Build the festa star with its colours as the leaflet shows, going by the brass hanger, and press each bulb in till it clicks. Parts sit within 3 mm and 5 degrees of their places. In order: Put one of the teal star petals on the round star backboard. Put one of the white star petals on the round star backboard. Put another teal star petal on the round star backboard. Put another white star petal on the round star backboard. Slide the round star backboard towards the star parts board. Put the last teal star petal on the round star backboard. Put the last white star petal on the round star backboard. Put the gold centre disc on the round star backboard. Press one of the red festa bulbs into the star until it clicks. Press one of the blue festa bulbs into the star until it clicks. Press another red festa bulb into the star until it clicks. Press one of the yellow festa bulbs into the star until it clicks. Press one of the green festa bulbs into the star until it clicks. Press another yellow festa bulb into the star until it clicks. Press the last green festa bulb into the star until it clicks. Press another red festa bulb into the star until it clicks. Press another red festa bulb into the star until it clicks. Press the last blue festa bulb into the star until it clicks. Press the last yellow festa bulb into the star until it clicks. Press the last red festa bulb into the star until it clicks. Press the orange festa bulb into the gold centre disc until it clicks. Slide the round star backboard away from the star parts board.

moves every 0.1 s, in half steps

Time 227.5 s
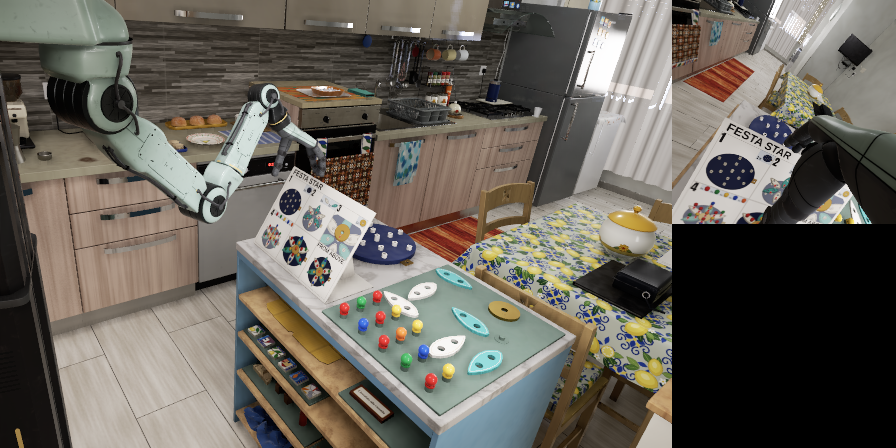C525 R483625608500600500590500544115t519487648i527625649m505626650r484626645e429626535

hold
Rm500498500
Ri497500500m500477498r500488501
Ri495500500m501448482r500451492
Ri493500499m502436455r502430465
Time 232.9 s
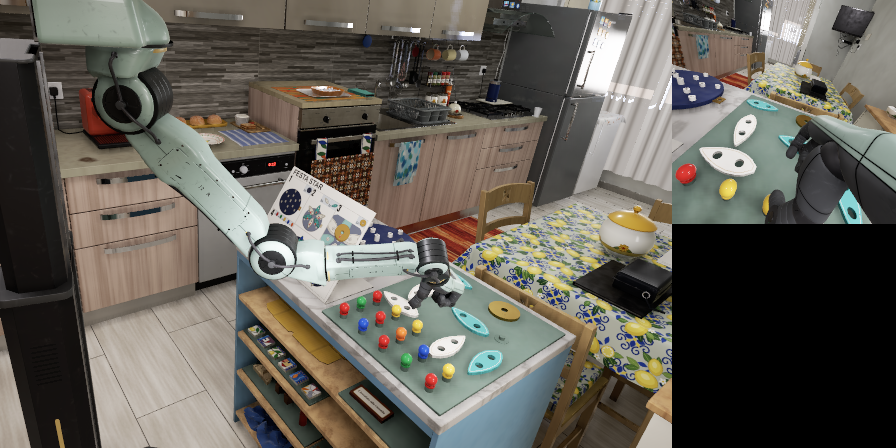C525 R583675519484595526584500554035t521519635i521593636m508552589r487549580e484628482

B556500500
B555500500
B552500500
B547500500
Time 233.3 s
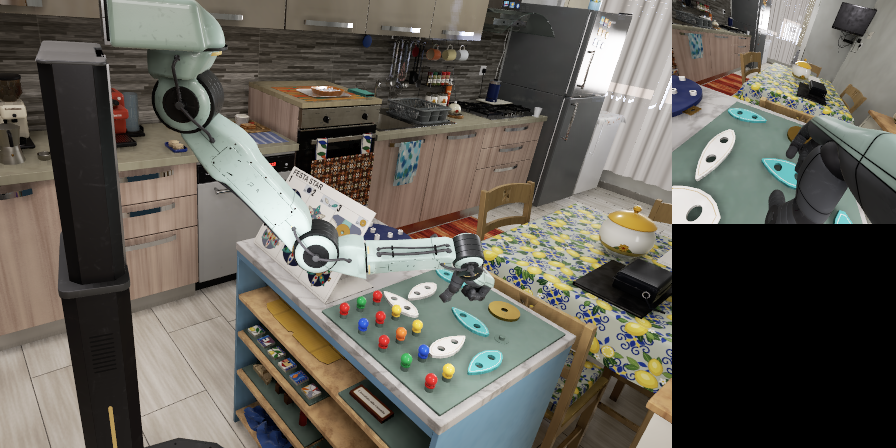C525 R605676530483595526584500554035t521519635i521593636m508552589r487549580e506627493

B540500500
B530500500
B519500500
R495496497 B508500500
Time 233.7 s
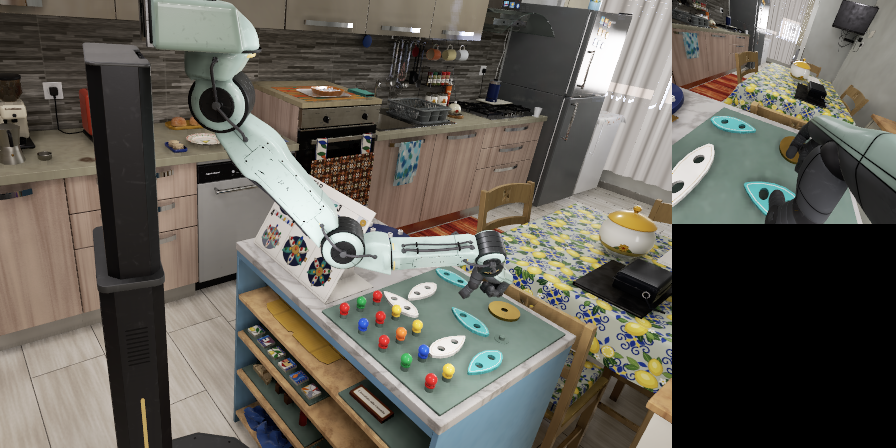C525 R618676536483595526584500554035t521519635i521593636m508552589r487549580e518627499

hold
hold
hold
hold
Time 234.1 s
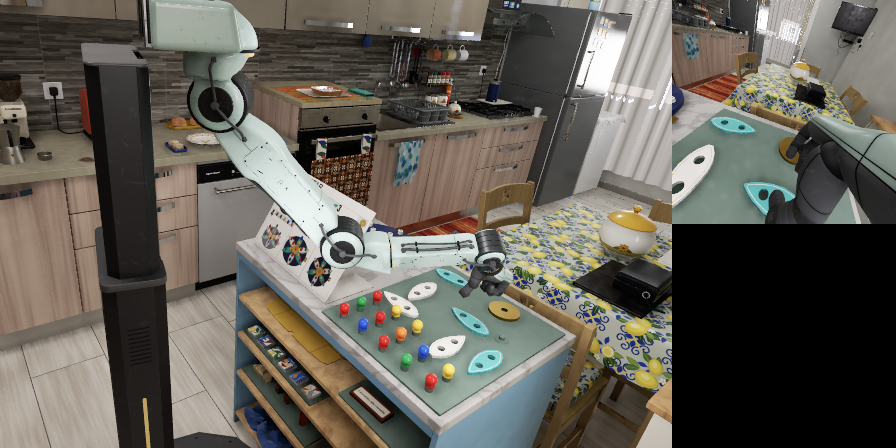C525 R617675535484595526584500554035t521519635i521593636m508552589r487549580e518628499

hold
hold
hold
R495510496
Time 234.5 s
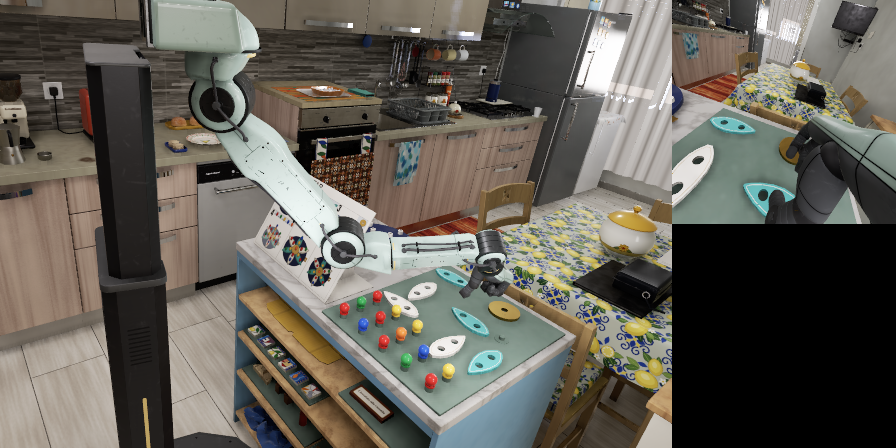C525 R618675536484595526584500554035t521519635i521593636m508552589r487549580e518628499

R495524491
R496538494
R499544497
R500542500
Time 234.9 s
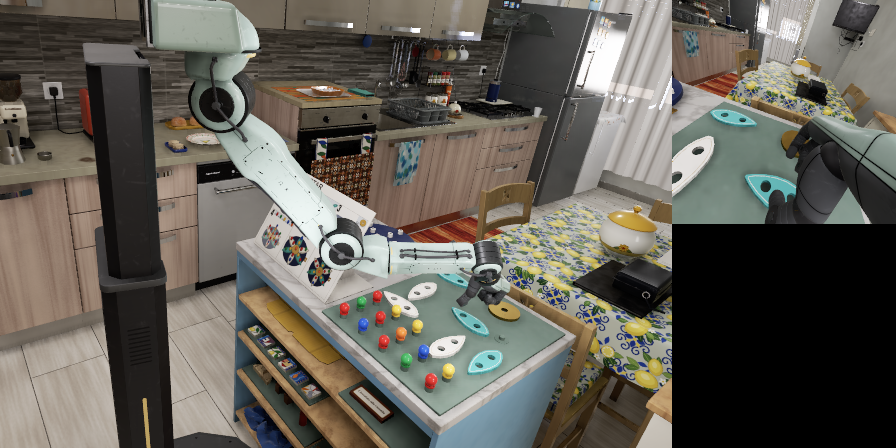C525 R617683534483595526584500554035t521519635i521593636m508552589r487549580e518628498

R500536500
R500526500
R500516500
R500508500
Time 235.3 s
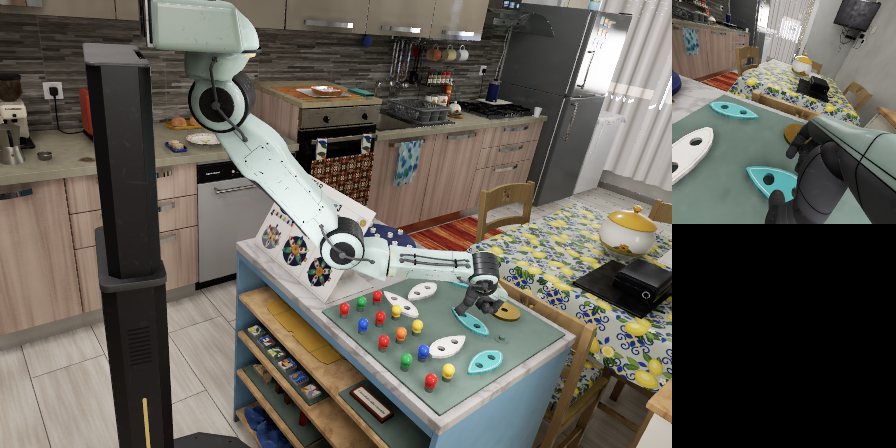C525 R617689534483595526584500554035t521519635i521593636m508552589r487549580e518628498

R500502500
hold
hold
R499510497
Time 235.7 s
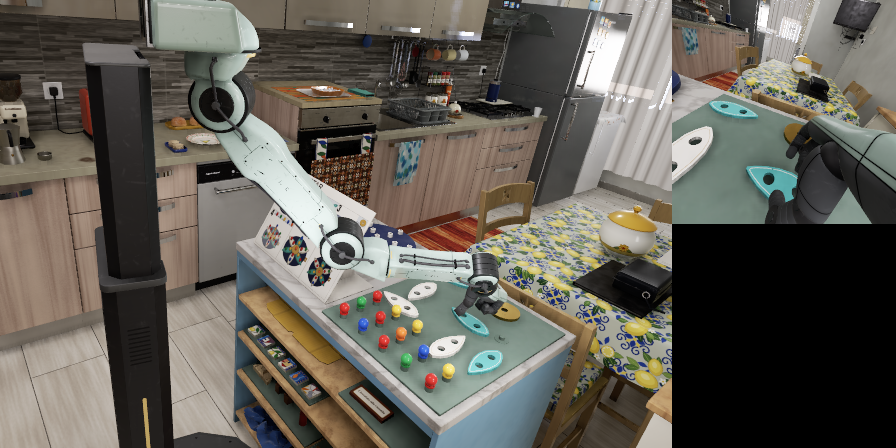C525 R617690534484595526584500554035t521519635i521593636m508552589r487549580e518628498

R497522496
R499524497
R500522500
R500522500
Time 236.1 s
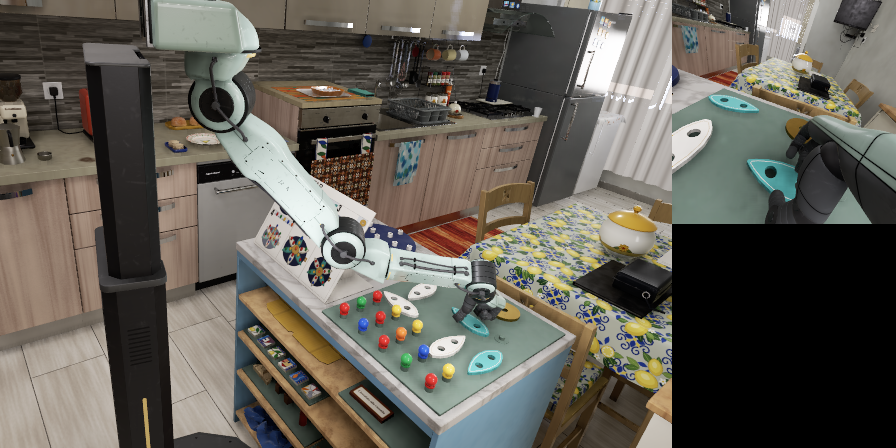C525 R617695534483595526584500554035t521519635i521593636m508552589r487549580e519627498

R498524499
R500516500
R500508500
hold
R500502500
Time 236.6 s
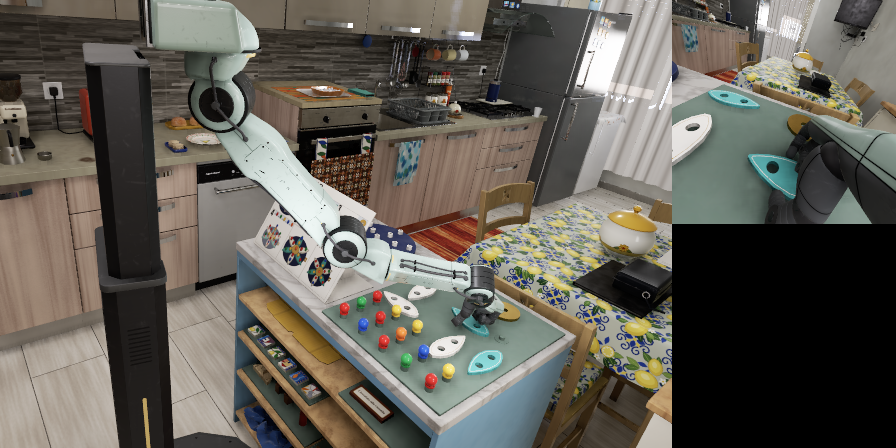C525 R617698534484595526584500554035t521519634i521593636m508552589r487549580e519627498

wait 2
Rt501504494i501496494
Rt501505494i501495494
Rt501505495i501495496
Rt500500501i501496500
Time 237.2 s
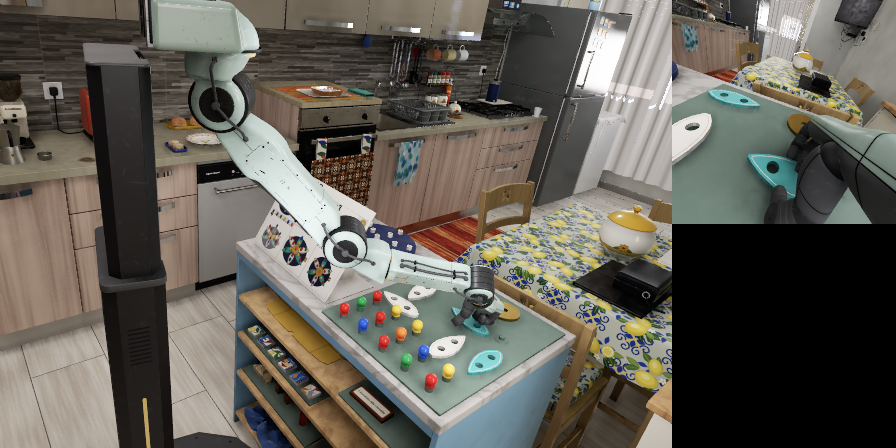C525 R617699534483595526584500554029t522523629i522590630m508552589r487549580e520627498

Rt499500502i500497499r500500499
Rt499504501i501494498m500500497r500500497
Rt500509499i501492497m500500496r500500496
hold
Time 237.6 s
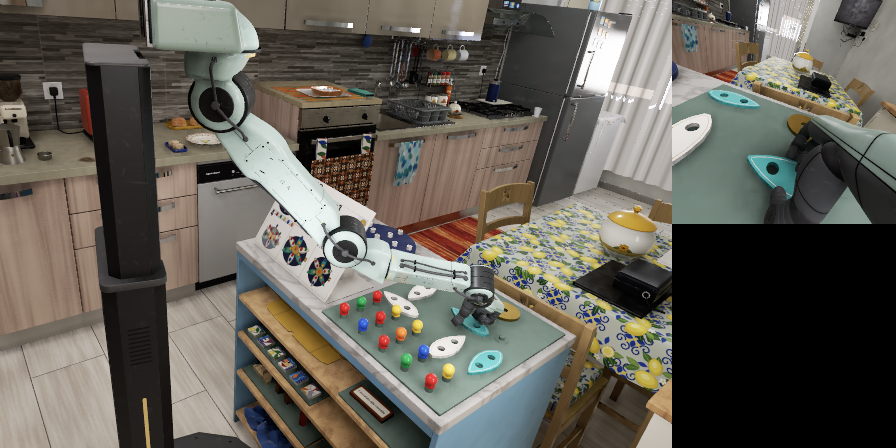C525 R617698534484595526584500554029t522522631i522588630m508552586r487549577e520626498

R500496500t500510497i501491497m500500496r500500497
R500490500m500500496r500500497
R500482500m500500496r500500497
R497476501m500500496r500501497
